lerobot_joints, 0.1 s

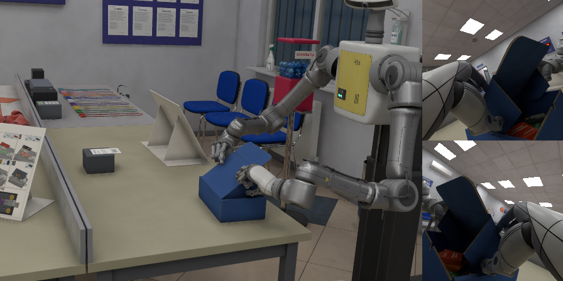R joints 21 35 -38 105 105 -19 -47, 591 -12 116, 21 78 -59, 49 44 75, 30, tips 13 18 134, 17 83 136, 7 47 80, -11 44 71. L joints 6 19 6 104 95 -60 -49, 584 181 117, 27 -76 -60, -52 40 -75, 26, tips 14 -22 134, 16 -82 136, 7 -47 73, -11 -44 65. Torso joints 793. Base. Camera 1156 1678 667, -28 -93 -25, -96 28 5
{"right_j1.pos": 21.3, "right_j2.pos": 35.2, "right_j3.pos": -37.7, "right_j4.pos": 104.6, "right_j5.pos": 105.4, "right_j6.pos": -18.6, "right_j7.pos": -46.7, "right_grip.pos": 29, "right_thumb_x.pos": 13.3, "right_thumb_y.pos": 18.3, "right_thumb_z.pos": 134.2, "right_index_x.pos": 16.6, "right_index_y.pos": 82.8, "right_index_z.pos": 135.7, "right_middle_x.pos": 6.9, "right_middle_y.pos": 47.1, "right_middle_z.pos": 80.3, "right_ring_x.pos": -10.6, "right_ring_y.pos": 43.5, "right_ring_z.pos": 71.4, "left_j1.pos": 5.6, "left_j2.pos": 19.0, "left_j3.pos": 5.9, "left_j4.pos": 104.1, "left_j5.pos": 95.4, "left_j6.pos": -60.0, "left_j7.pos": -48.7, "left_grip.pos": 25, "left_thumb_x.pos": 13.9, "left_thumb_y.pos": -22.1, "left_thumb_z.pos": 133.8, "left_index_x.pos": 16.4, "left_index_y.pos": -81.8, "left_index_z.pos": 135.6, "left_middle_x.pos": 7.0, "left_middle_y.pos": -47.1, "left_middle_z.pos": 73.0, "left_ring_x.pos": -10.7, "left_ring_y.pos": -44.2, "left_ring_z.pos": 64.9, "t1.pos": 793.5, "forward.pos": 0.0, "left.pos": 0.0, "turn_left.pos": 0.0}

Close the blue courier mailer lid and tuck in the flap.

{"right_j1.pos": 21.2, "right_j2.pos": 35.2, "right_j3.pos": -37.6, "right_j4.pos": 104.5, "right_j5.pos": 105.6, "right_j6.pos": -18.8, "right_j7.pos": -46.8, "right_grip.pos": 27, "right_thumb_x.pos": 13.3, "right_thumb_y.pos": 19.2, "right_thumb_z.pos": 134.1, "right_index_x.pos": 16.0, "right_index_y.pos": 81.1, "right_index_z.pos": 135.4, "right_middle_x.pos": 6.9, "right_middle_y.pos": 47.2, "right_middle_z.pos": 80.0, "right_ring_x.pos": -10.6, "right_ring_y.pos": 43.7, "right_ring_z.pos": 70.8, "left_j1.pos": 5.6, "left_j2.pos": 19.0, "left_j3.pos": 5.8, "left_j4.pos": 104.0, "left_j5.pos": 95.3, "left_j6.pos": -60.0, "left_j7.pos": -48.5, "left_grip.pos": 25, "left_thumb_x.pos": 13.9, "left_thumb_y.pos": -21.1, "left_thumb_z.pos": 133.8, "left_index_x.pos": 16.4, "left_index_y.pos": -80.7, "left_index_z.pos": 135.6, "left_middle_x.pos": 7.0, "left_middle_y.pos": -47.1, "left_middle_z.pos": 76.3, "left_ring_x.pos": -10.7, "left_ring_y.pos": -44.1, "left_ring_z.pos": 66.9, "t1.pos": 793.4, "forward.pos": 0.0, "left.pos": 0.0, "turn_left.pos": 0.0}
